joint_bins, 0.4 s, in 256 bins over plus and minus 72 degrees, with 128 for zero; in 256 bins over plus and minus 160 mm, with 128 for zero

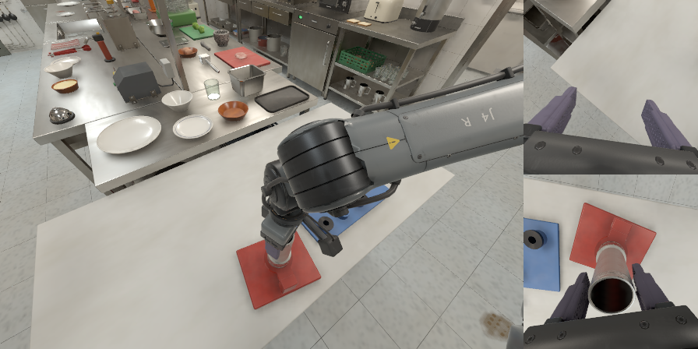R joints 134 35 -113 127 -71 31 152, 370 -148 187, 0 0 -100, -48 88 0, 60. L joints -1 117 18 105 -60 35 -105, 487 413 318, 44 -32 -84, -77 -62 -16, 94. Torso joints 336. Base. Camera 230 -33 615, 59 -28 -76, -43 -91 0

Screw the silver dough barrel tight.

131 127 124 128 131 129 50 164 128 128 128 128 128 128 128 255 127 128 128 128
